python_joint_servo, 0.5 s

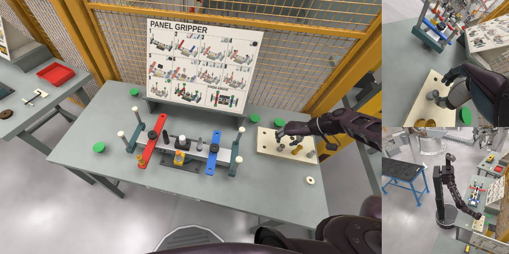R joints 52 70 -87 60 143 -51 -99, 418 -432 85, 0 0 -100, 53 85 0, 33, tips 13 16 104, 20 62 105, 6 62 105, -9 34 55, -18 33 50. Torso joints 809. Base. Head -8 55. Camera 122 -14 691, 57 -8 -82, -14 -99 0
arm.servo_j([0.907, 1.230, -1.526, 1.052, 2.489, -0.896, -1.729])
arm.gripper.move(0.033)
arm.move_thumb(0.013, 0.016, 0.104)
arm.move_index(0.020, 0.062, 0.105)
arm.move_middle(0.006, 0.062, 0.105)
arm.move_ring(-0.009, 0.034, 0.055)
arm.move_little(-0.018, 0.033, 0.050)
torso.move(0.809)
base.move(0.000, 0.000, 0.000)
head.move(-0.141, 0.959)

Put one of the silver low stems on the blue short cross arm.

arm.servo_j([0.840, 1.146, -1.497, 0.923, 2.531, -0.907, -1.810])
arm.gripper.move(0.025)
arm.move_thumb(0.013, 0.020, 0.104)
arm.move_index(0.020, 0.058, 0.105)
arm.move_middle(0.005, 0.058, 0.105)
arm.move_little(-0.017, 0.033, 0.050)
head.move(-0.139, 0.959)
